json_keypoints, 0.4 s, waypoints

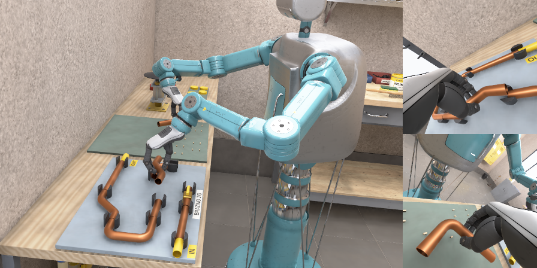R 483 -143 93, 1 0 -100, -53 85 0, 16, tips 15 31 124, 23 62 125, 7 62 125. L 555 287 91, 0 0 -100, -94 -35 0, 16, tips 14 -30 124, 24 -61 126, 6 -62 125. Base. Camera 562 1347 634, -11 -92 -37, -99 9 8
{"right": {"points": [482.6, -143.4, 213.5, 492.9, -158.5, 93.5, 473.7, -128.0, 93.5], "thumb": [15.3, 31.4, 124.0], "index": [23.2, 62.5, 125.2], "middle": [6.6, 62.4, 125.1]}, "left": {"points": [555.0, 287.3, 211.5, 537.7, 280.6, 91.6, 571.4, 293.0, 91.4], "thumb": [14.3, -30.4, 124.5], "index": [24.0, -61.0, 126.0], "middle": [5.7, -61.8, 125.5]}, "base": [0.0, 0.0, 0.000]}

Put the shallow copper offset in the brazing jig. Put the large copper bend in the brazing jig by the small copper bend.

{"right": {"points": [454.2, -122.2, 211.2, 463.2, -128.8, 91.2, 445.6, -116.7, 91.1], "thumb": [17.2, 53.0, 116.1], "index": [21.7, 51.5, 121.5], "middle": [5.7, 51.6, 120.4]}, "left": {"points": [557.1, 301.4, 211.5, 547.0, 297.5, 91.5, 566.3, 306.4, 91.5], "thumb": [17.9, -53.3, 116.7], "index": [21.9, -48.6, 121.7], "middle": [5.5, -52.5, 121.5]}, "base": [0.0, 0.1, 0.000]}
